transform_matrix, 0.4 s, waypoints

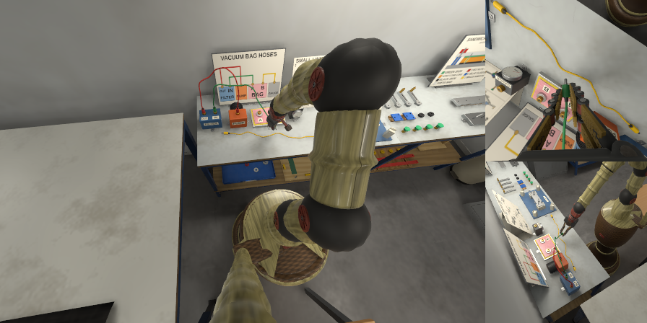R 539 -161 121, 34 -20 -92, -36 88 -32, 16. Camera 35 173 865, 40 -12 -91, -28 -96 0
matrix: -0.870 -0.357 0.340 0.539 -0.438 0.876 -0.201 -0.161 -0.226 -0.324 -0.919 0.121; gripper: 0.016

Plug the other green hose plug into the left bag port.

matrix: -0.754 -0.140 0.642 0.613 -0.248 0.965 -0.080 -0.127 -0.609 -0.220 -0.762 0.129; gripper: 0.000
